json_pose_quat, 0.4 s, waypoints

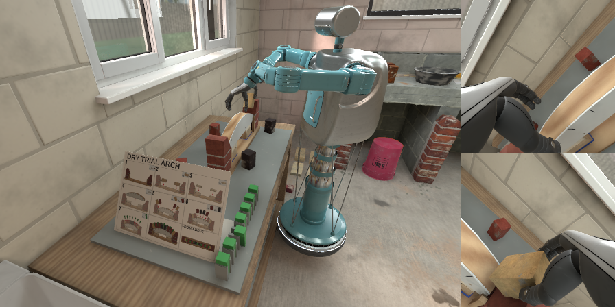R 421 -320 271, 0 -1 -100, 92 -40 1, 50, tips 15 13 124, 21 78 126, 5 78 126. L 521 -21 296, 6 18 -98, -94 33 0, 71, tips 15 -4 125, 21 -90 125, 4 -90 126. Base. Camera 616 1157 709, -4 -86 -50, -100 6 -2
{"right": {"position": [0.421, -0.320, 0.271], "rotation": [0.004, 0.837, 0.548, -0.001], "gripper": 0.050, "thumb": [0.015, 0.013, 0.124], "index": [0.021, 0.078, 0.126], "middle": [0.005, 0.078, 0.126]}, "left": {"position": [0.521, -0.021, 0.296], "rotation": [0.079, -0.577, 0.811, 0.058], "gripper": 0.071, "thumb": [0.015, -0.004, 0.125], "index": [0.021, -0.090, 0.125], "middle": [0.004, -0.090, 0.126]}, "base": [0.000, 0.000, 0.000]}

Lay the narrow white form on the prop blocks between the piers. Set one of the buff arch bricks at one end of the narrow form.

{"right": {"position": [0.423, -0.309, 0.241], "rotation": [-0.002, 0.837, 0.548, 0.017], "gripper": 0.035, "thumb": [0.016, 0.041, 0.118], "index": [0.021, 0.061, 0.123], "middle": [0.004, 0.067, 0.123]}, "left": {"rotation": [0.079, -0.576, 0.812, 0.058], "thumb": [0.015, -0.003, 0.125], "index": [0.021, -0.089, 0.125], "middle": [0.004, -0.091, 0.126]}}
